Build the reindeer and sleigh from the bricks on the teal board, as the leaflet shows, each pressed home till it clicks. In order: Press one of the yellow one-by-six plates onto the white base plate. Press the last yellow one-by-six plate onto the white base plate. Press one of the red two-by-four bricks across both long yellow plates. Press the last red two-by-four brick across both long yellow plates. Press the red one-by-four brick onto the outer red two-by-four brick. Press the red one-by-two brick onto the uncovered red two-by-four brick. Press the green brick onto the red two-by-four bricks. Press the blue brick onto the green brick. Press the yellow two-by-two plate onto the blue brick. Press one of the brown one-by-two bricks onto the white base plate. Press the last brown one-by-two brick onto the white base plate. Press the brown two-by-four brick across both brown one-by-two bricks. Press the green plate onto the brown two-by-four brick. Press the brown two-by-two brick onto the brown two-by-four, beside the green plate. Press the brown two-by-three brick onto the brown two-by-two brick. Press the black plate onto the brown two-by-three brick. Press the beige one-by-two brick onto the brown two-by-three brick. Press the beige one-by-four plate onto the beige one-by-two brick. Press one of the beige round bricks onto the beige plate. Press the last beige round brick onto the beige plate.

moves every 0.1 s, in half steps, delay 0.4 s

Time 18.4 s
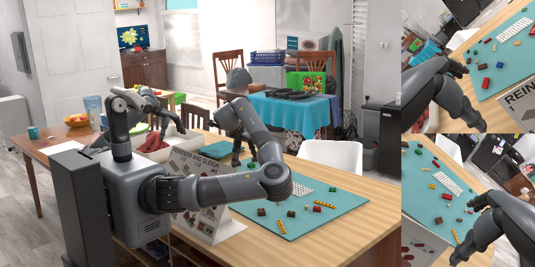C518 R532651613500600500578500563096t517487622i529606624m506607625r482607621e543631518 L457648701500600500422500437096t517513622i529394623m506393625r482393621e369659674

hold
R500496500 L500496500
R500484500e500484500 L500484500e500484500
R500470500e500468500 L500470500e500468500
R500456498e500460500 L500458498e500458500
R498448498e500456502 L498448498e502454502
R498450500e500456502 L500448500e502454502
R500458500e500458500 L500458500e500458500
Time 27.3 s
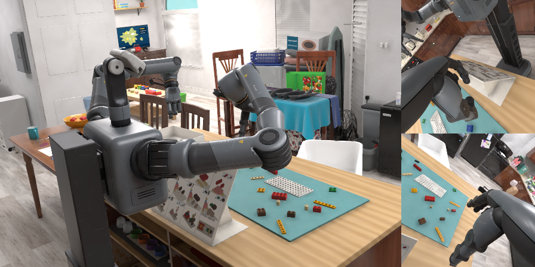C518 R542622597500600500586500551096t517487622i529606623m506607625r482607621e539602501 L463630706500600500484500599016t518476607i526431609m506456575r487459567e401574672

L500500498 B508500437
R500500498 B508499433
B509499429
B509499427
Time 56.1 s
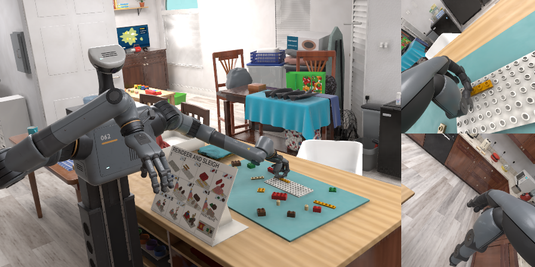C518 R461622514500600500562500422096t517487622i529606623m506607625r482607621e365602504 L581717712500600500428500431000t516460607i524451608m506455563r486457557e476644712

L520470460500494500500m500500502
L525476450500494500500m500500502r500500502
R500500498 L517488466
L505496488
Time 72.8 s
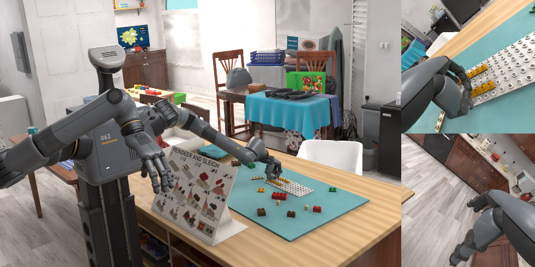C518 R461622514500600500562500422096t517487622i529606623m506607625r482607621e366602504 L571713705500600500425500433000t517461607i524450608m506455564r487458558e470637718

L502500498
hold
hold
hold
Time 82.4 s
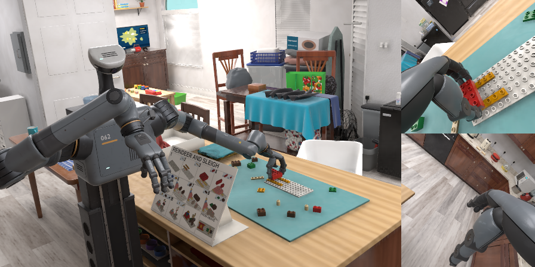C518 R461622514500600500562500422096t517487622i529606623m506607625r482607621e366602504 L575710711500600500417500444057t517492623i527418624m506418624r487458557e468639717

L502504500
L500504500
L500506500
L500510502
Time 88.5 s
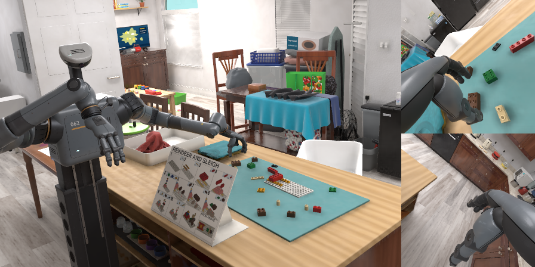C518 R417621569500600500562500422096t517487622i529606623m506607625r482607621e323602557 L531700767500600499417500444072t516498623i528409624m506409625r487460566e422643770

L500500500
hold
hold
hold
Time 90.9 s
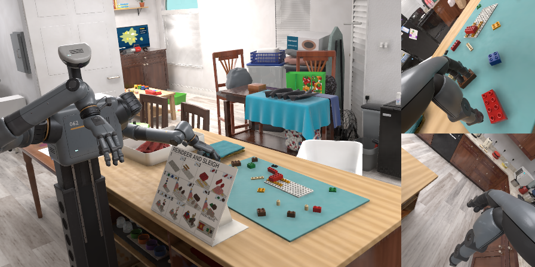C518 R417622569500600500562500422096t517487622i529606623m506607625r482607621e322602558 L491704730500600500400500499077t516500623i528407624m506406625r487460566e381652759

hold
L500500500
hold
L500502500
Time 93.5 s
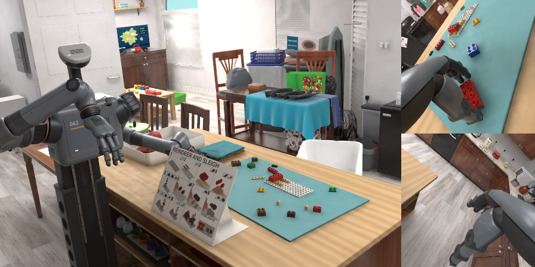C518 R417622569500600500562500422096t517487622i529606623m506607625r482607621e322602558 L487715727501600500400501507068t516495623i527411624m506410625r487460566e378653756

Lt501493500i500503500m500502500
L500498500t501481499i499508500m500506499r500500498
L502486500500498502500t502470496i499514499m500511498r500500497
L508472497500496502500t502469495i499515498m500513497r500500497
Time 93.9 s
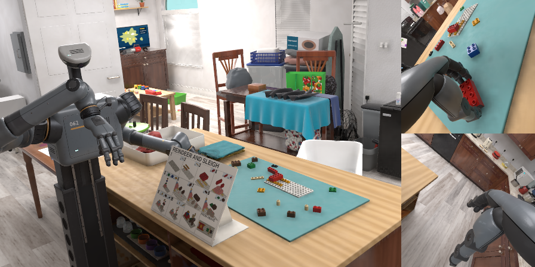C518 R417622569500600500562500422096t517487622i529606623m506607625r482607621e322602558 L487715727501600500400501507061t516493623i527415625m506415625r487460566e378653756

L531464491500492500500i499517498m500515497r500500497
L558460484500488500500r500500497
L580464480500484500500r500500497
L597472475500482500500t503469494r500500497e607548494
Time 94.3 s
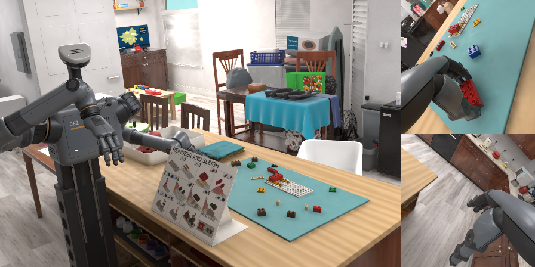C518 R417622569500600500562500422096t517487622i529606623m506607625r482607621e322602558 L488713727500600500400500506058t516490623i527415625m506415625r487460564e379653757

L601480474502480500500e616544485
L603484472502480500500r500499498e617540475
L601486472500480498500e612532467
L601488474500480498500
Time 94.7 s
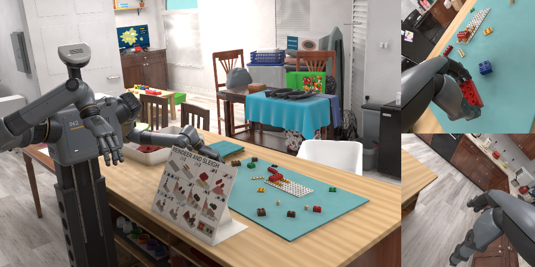C518 R417622569500600500562500422096t517487622i529606623m506607625r482607621e322602558 L502705723500600499400500496058t516490624i527416625m506416625r487460560e391659758

L601492474500480498500r500499499
L601496472500480498500
L603500472502480500500
L603502472502480500500
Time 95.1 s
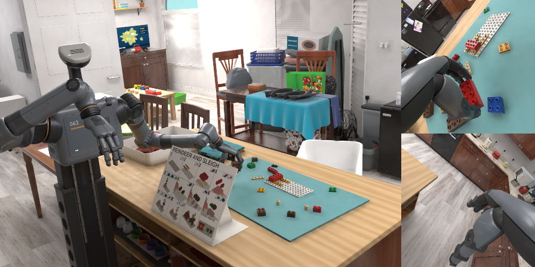C518 R417622569500600500562500422096t517487622i529606623m506607625r482607621e322602558 L525702717499600500402499480057t516490623i527416625m506416625r487459558e417668753

L601504472500480498500
L599506471500480498500
L597510471500482498500
L595514473502484496500
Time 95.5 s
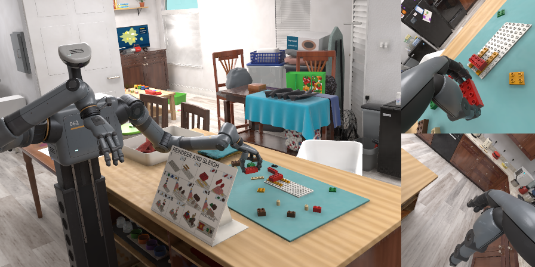C518 R417622569500600500562500422096t517487622i529606623m506607625r482607621e322602558 L551701711499600500407499463057t516490623i527416625m506416625r487458557e446670737

L576524479502486498500
L554532485500488498500
L527534493
L506530497
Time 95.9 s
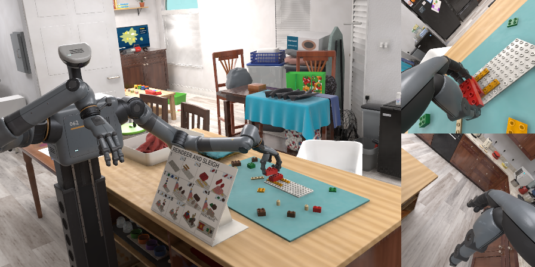C518 R417622569500600500562500422096t517487622i529606623m506607625r482607621e322602558 L570702706499600499413499451057t516490623i527416625m506416625r487458557e461665725

L498520500
L498508500
hold
hold
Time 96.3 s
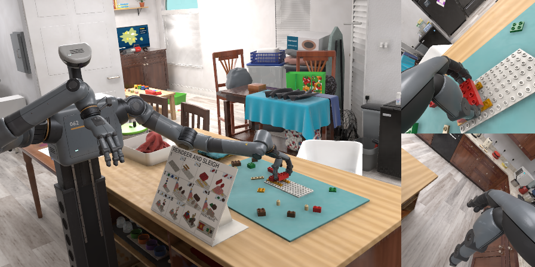C518 R417622568500600500562500422096t517487622i529606623m506607625r482607621e322602558 L580709703499600500416499445057t516490623i527416625m506416625r487458557e471658711

Lt504470494r500499499e501498508
Le506488523
L500498502e509478535
Le510472537
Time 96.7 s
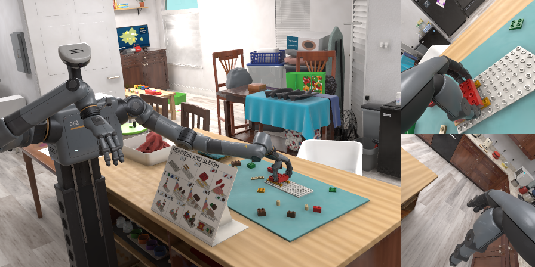C518 R417622569500600500562500422096t517487622i529606623m506607625r482607621e322602558 L580710703500600500416500445057t516490623i527416625m506416625r487458557e471659711

L500498500e513468535
Le513464533
Le513462529
Le514460523
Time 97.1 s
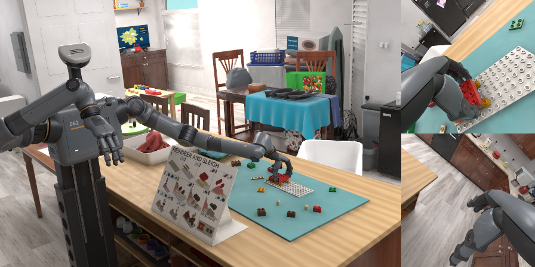C518 R417622569500600500562500422096t517487622i529606623m506607625r482607621e322602558 L580710703500600500416500445057t516490623i527416625m506416625r486457556e472656716

L500496500e514458519
L502496498e515456513
Le515456510
L500498500500500498500e515456510
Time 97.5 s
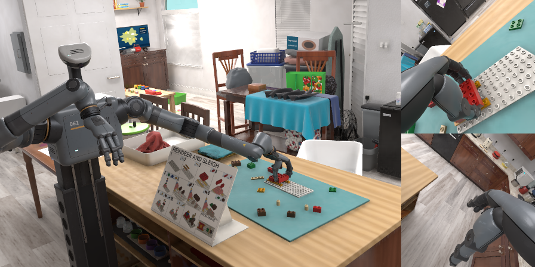C518 R417622569500600500562500422096t517487622i529606623m506607625r482607621e322602558 L580710703500600500416500445057t516490623i527416625m506416625r486457556e475649723

L500498500e514456505
Le512460499
hold
hold
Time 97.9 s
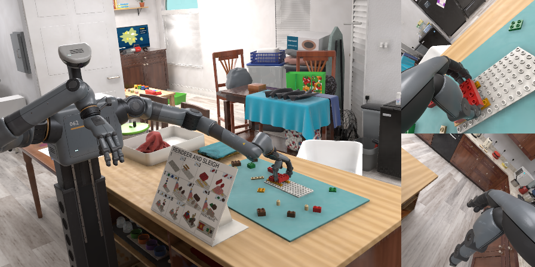C518 R417622569500600500562500422096t517487622i529606623m506607625r482607621e322602558 L580710703500600500416500445057t516490623i527416625m506416625r486457556e479637727

hold
L496500504
L493502507500498500500
L493502507
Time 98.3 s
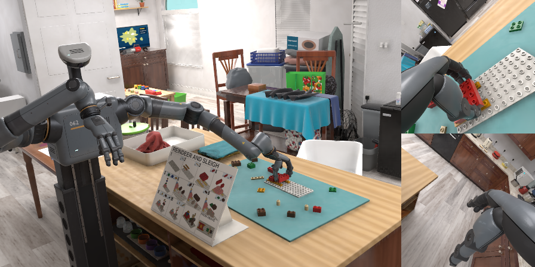C518 R417622569500600500562500422096t517487622i529606623m506607625r482607621e322602558 L580710703500600500416500445057t516490623i527416625m506416625r486457556e481632726

L495502506
hold
hold
L500500500
hold
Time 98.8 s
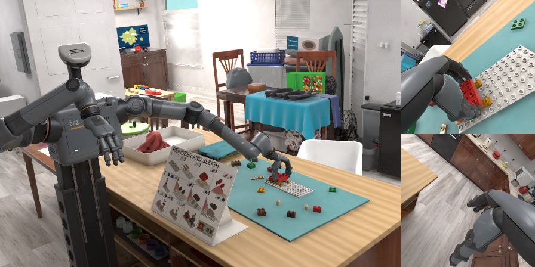C518 R417622569500600500562500422096t517487622i529606623m506607625r482607621e322602558 L579711704500600500417500445057t516490623i527416625m506416625r486457556e480631728

hold
L500502500
hold
L500504500
L500506500
L500510500
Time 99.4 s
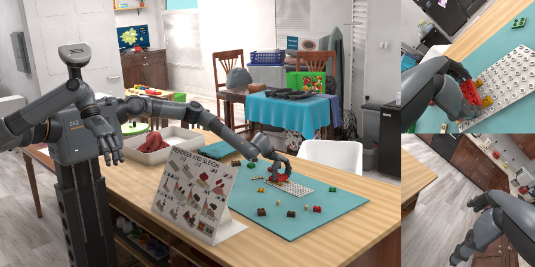C518 R417622569500600500562500422096t517487622i529606623m506607625r482607621e322602558 L579711705500600500417500445057t516490623i527416625m506416625r486457556e480632728

L500512500
L498518500
L500522500
L500526502
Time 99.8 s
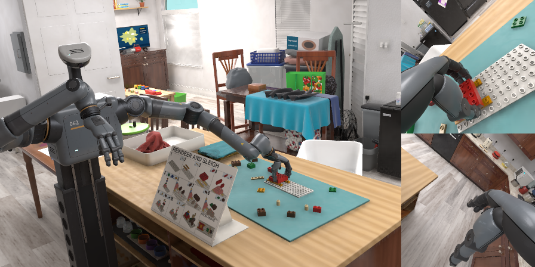C518 R417622569500600500562500422096t517487622i529606623m506607625r482607621e322602558 L579712705500600500417500445057t516490623i527416625m506416624r486457556e480632727

L500526500
L498526500
hold
L500518500
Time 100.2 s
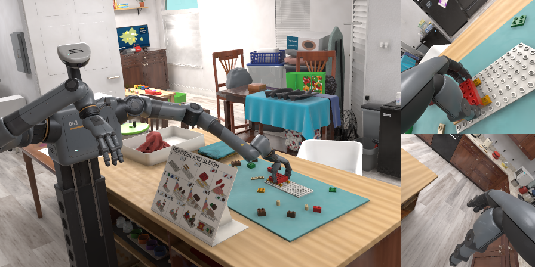C518 R417622569500600500562500422096t517487622i529606623m506607625r482607621e322602558 L579713705501600500417501445057t516490623i527416625m506416624r486457556e480633727

L498512500
L498506500500500502500
L498500500
L498500500
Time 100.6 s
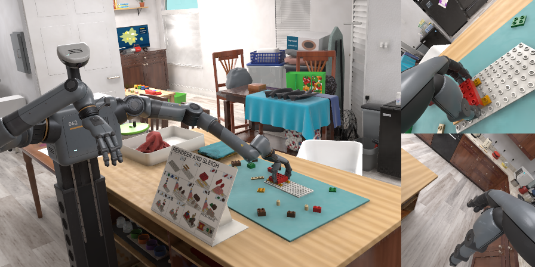C518 R417622569500600500562500422096t517487622i529606623m506607625r482607621e322602558 L579713705501600500417501445057t516490623i527416625m506416624r486457556e480634726

hold
hold
L500500500t501484499i499508500m500507499
Lt499500500i500501500m500501500
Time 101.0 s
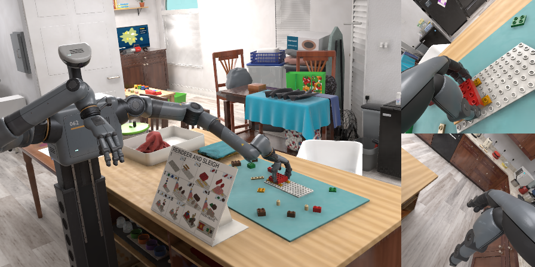C518 R417622569500600500562500422096t517487622i529606623m506607625r482607621e322602558 L579713705500600500417500444057t516490623i527416625m506416624r486457556e480633727

Lt500501500i500499500m500499500
L500500500t500501500i500498500m500498500
Lt500501500i500498500m500498500
Lt500502500i500497500m500497500
Lt501508500i501493500m500493500r500502504
Lt501506500i500495500m500495500r500503506
Lt500503500i500498500m500498500r500502508
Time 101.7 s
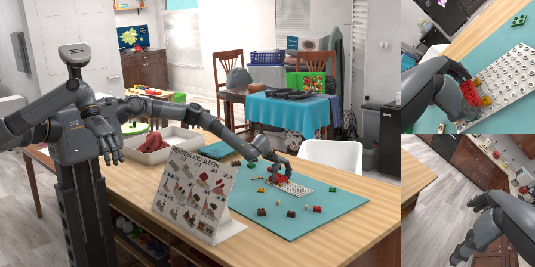C518 R417622569500600500562500422096t517487622i529606623m506607625r482607621e322602558 L579713705500600500417500444063t516493623i527414625m506413624r486457556e480633727

Lt500499500
Lr500500504
hold
L500490500
L500474500r500500501
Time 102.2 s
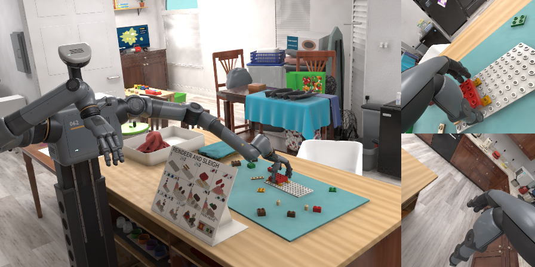C518 R417622569500600500562500422096t517487622i529606623m506607625r482607621e322602558 L579713705500600500417500445074t517499623i528408625m506408624r487460563e480633727

L497460514500502500500e502464522
L495452536500504500500
L494458538
L496480520
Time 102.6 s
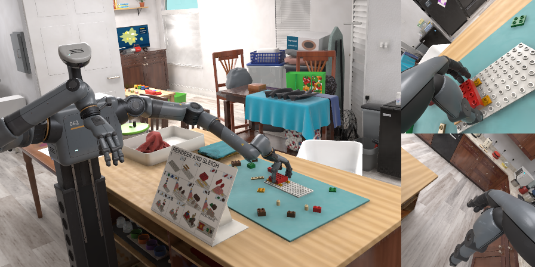C518 R417622569500600500562500422096t517487622i529606623m506607625r482607621e322602558 L579711705500600500417500444073t517498623i528409625m506409624r487460566e480631728

L500496504
hold
hold
hold
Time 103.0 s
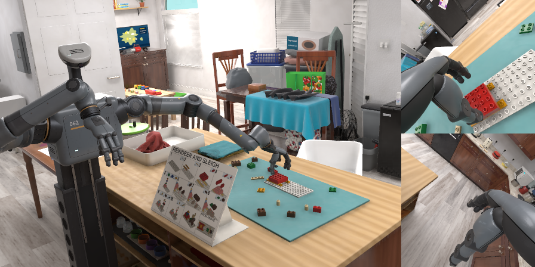C518 R417622569500600500562500422096t517487622i529606623m506607625r482607621e322602558 L578702711500600500416500446073t517498623i528409625m506409624r487460567e479623734

hold
Le496512504
Le493528505
L500502502e491532505
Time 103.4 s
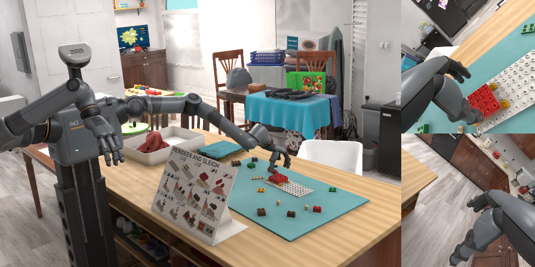C518 R418622568500600501562500422096t517487622i529606623m506607625r482607621e322602558 L578702711500600500416500446073t517498623i528409625m506409624r487460567e479623734

Le490536503
Le488542501
L498502502e488544499
Le488542497
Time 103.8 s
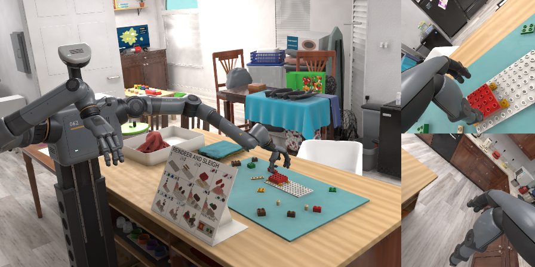C518 R417622569500600500562500422096t517487622i529606623m506607625r482607621e322602558 L578702711500600500416500446073t517498623i528409625m506409624r487460567e478626735

Le490532495
L500500500
hold
hold
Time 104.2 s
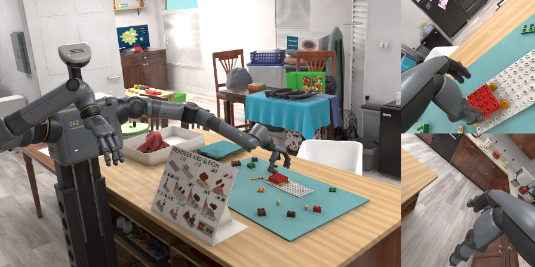C518 R417622569500600500562500422096t517487622i529606623m506607625r482607621e322602558 L578702711500600500416500446073t517498623i528409625m506409624r487460567e475637735

L500498502t500497500m500501500
L499490508t500492500i499506500m500506500
L498482516500502500500t500487500i499511500m500512500
L495482532500504500500t500487500i499511500m500512500
L491490551500504500500t500488500i499511500m500512500
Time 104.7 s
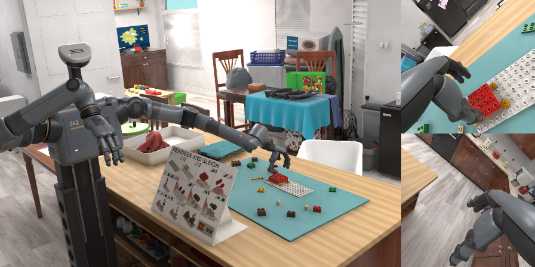C518 R417622569500600500562500422096t517487622i529606623m506607625r482607621e322602558 L578702711500600500416500446073t517498623i528409625m506409624r487460567e475639735

L489498569500504500500t500490500i499512500m500511500
L490508577500504502500t500499500i500502500m500501500
L491516573500506500500t501489499i500505499m500505499r500500498
L492522564t500499500i500503500m500503500r500500501
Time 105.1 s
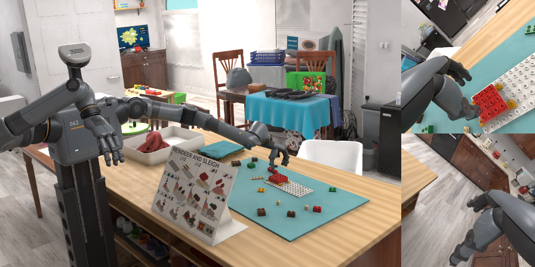C518 R417622568500600501562500422096t517487622i529606623m506607625r482607621e322602558 L578699716500600500415500448048t517485623i527420625m506421625r487460567e472635740

L493524550500504500500t500498500r500500501
L494524538t500494499i500505499m500504499r500500499
L496522524t500501501i500501500m500501500r500500499
L499520512m500499500r500500501
